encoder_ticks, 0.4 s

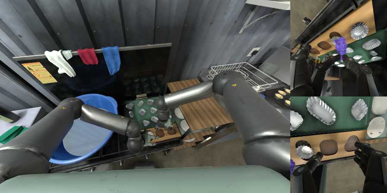R joints 84 21 -125 104 -65 -17 -107, 419 -157 796, 3 -17 -98, 17 -97 17, 84, tips 0 -51 145, 23 50 147, 0 51 147, -23 50 147. L joints 64 17 -110 121 -64 -64 63, 354 -19 835, 44 -24 -86, 50 87 1, 0, tips 0 17 145, 23 -77 145, 0 0 146, -23 -78 145. Torso joints 802. Base. Head -2 50. Camera 132 -3 1524, 64 -2 -77, -3 -100 0
3004,2285,629,3234,1309,1851,835,84,0,-51,145,23,50,147,0,51,147,-23,50,147,2778,2246,796,3430,1325,1317,2761,0,0,17,145,23,-77,145,0,0,146,-23,-78,145,802,0,0,2048,2026,2618

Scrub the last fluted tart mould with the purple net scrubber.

3004,2285,629,3234,1309,1851,835,85,0,-52,145,23,50,147,0,50,147,-23,50,147,2781,2249,795,3431,1332,1319,2755,0,0,2,139,23,-77,145,0,20,134,-23,-78,145,802,0,0,2048,2026,2618
